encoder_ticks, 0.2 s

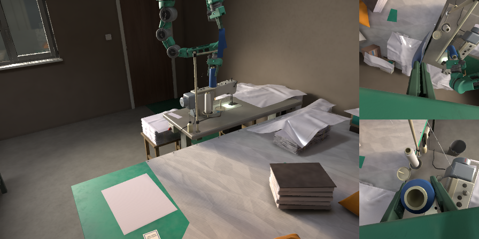R joints -41 -20 37 85 98 134 44, 363 -84 1141, 25 -46 -85, -87 -49 1, 52. L joints -40 79 15 21 42 -146 4, 566 -151 1511, 19 20 -96, -98 -2 -20, 2. Torso joints 626. Base. Camera 2046 -1346 1727, -79 44 -41, 51 86 -6
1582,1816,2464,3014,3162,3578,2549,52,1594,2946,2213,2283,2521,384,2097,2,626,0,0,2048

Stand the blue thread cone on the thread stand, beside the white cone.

1649,1913,2424,2928,3177,3569,2615,40,1548,2853,2335,2281,2559,317,2137,5,626,0,0,2048
